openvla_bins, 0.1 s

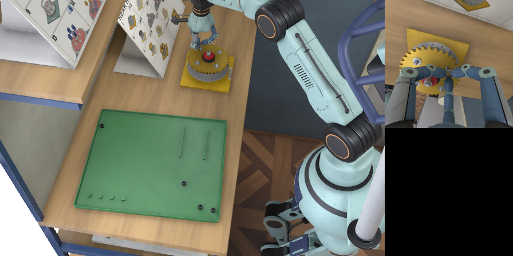R 28 -305 1654, -1 59 81, 43 -73 53, 13, tips 0 -15 132, 12 7 132, -12 7 133. Base. Camera 1255, 1 -59 -81

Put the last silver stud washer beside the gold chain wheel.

128 128 129 128 128 128 0 128 128 128 128 128 128 128 128 128 128 128 128
